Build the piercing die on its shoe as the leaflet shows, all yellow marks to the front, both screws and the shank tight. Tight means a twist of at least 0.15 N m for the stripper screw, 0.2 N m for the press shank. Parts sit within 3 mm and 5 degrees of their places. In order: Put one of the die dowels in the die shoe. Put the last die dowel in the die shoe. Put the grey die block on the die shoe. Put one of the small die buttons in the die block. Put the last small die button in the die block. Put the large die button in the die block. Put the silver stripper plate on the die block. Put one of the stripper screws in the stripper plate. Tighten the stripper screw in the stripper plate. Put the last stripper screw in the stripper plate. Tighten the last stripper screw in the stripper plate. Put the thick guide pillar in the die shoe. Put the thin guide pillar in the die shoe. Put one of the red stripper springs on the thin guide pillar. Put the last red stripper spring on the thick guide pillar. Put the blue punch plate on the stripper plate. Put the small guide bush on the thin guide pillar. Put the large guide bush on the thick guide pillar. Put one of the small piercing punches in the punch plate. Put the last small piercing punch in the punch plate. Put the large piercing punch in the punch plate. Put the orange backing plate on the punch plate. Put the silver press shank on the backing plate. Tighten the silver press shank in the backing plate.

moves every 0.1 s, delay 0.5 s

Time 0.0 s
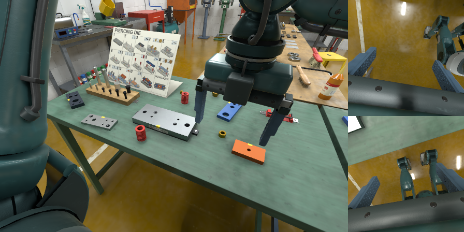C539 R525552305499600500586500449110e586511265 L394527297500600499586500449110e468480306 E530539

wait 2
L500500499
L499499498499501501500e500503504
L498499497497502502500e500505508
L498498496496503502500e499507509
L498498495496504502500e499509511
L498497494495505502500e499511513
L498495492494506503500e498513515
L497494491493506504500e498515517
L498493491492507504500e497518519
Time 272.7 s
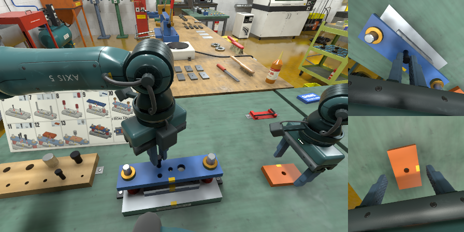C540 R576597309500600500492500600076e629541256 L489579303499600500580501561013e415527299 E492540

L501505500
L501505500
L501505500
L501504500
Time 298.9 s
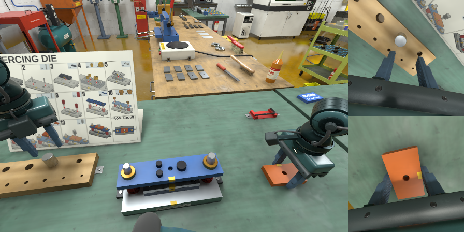C540 R576605309500600500493500600056e629542257 L414585315500600500579500561041e368536256 E492540

hold
R500490500500496500500
R499479500500489500500
R496470501501480500500
R492465501501472500500
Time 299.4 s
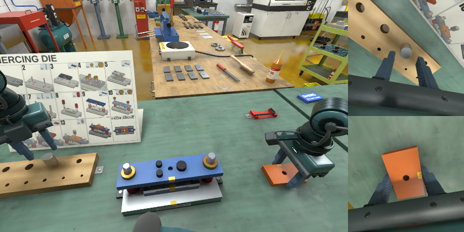C540 R576605309500600499493500600056e629542257 L411587316500600500579500561041e367537255 E492540

R488465500500468499500
R484468500500468499500
R479471500500468500500
R475474499500467500500
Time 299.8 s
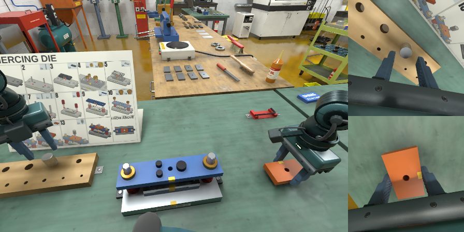C540 R575598309499600500476500597056e629541257 L411587316500600500579500561041e367537255 E492540

R472477499500467500500e489489528
R470481499500468500500e487489530
R469484500500468500500e484488531
R467486500500468500500
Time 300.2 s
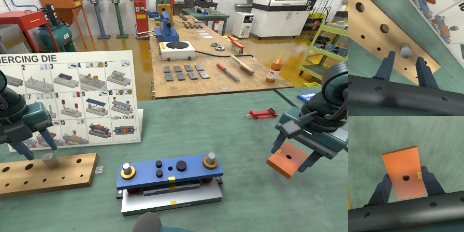C540 R568584309500600500433500574056e627540264 L411587316500600500579500561041e367537255 E492540

R466487499500468500500
R466490499500468500500
R466492499500468501500
R465493499500467501500
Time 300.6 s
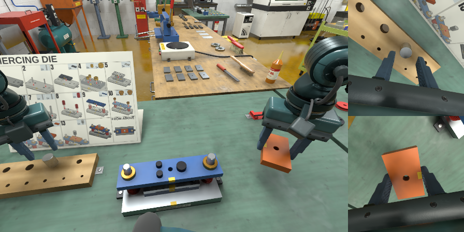C540 R555576308500600500405500532056e622535277 L411588316500600500579500561041e367537255 E492540

R465493499500467500500
R465494499500468500500
R465496499500468500500e469495524
R465496499500468500500e468495522
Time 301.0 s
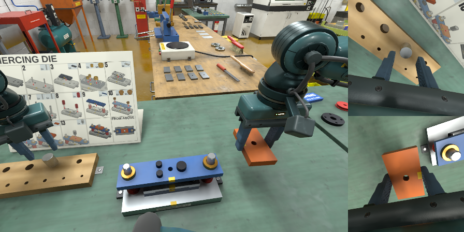C540 R540572308500600500402500482056e611532292 L411588316500600500579500561041e368537255 E492540

R465497499500468500500e467497520
R465498499500467501500e466498517
R465500499500467501500e467499515
R465502499500468500500
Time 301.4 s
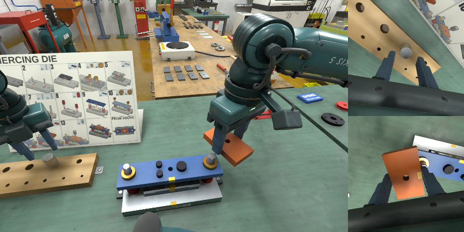C540 R525570308501600500423500436056e598530304 L411588316500600500579500561041e368537255 E492540

R467507499501468500500
R471512499500469500500
R481515499500477500500
R490514499500485501500
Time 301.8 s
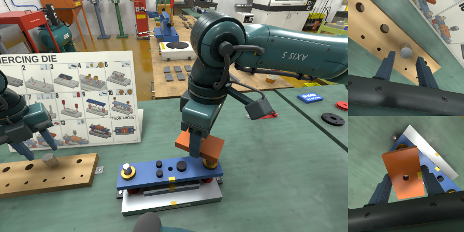C540 R509570308500600500464500407056e582529312 L411587316500600500579500561041e368537255 E492540

R496508500500493501500
hold
hold
hold
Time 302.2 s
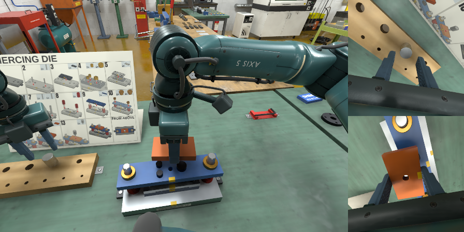C540 R497575308501600500506500400056e570532316 L411588316500600500579500561041e368537254 E492540

hold
R501498493
R502498486
R502498484
R502498486
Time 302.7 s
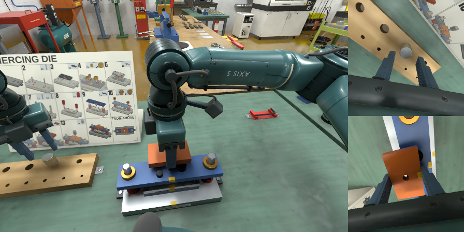C540 R496578308500600500513500401056e569534317 L411588316500600500579500561041e368537255 E492540

R501498492
hold
hold
hold
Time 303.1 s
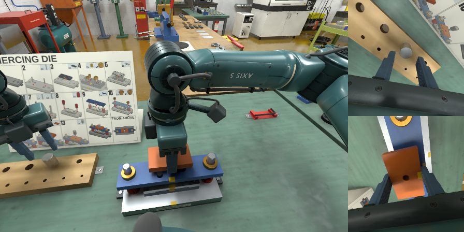C540 R496578303500600500513500401056e569534317 L411587316500600500579500561041e368537255 E492540

R500499500
R500501500
R500502500
R500502500
R500503500
R500503500
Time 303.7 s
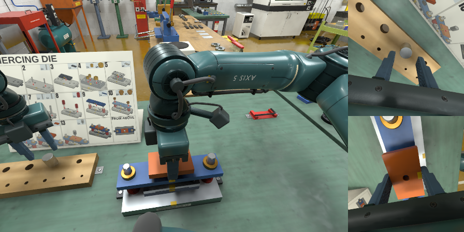C540 R496578301500600500513500401056e569534317 L411588316500600500579500561041e368537254 E492540

R500503500
R500502499
R500502499
R500503500
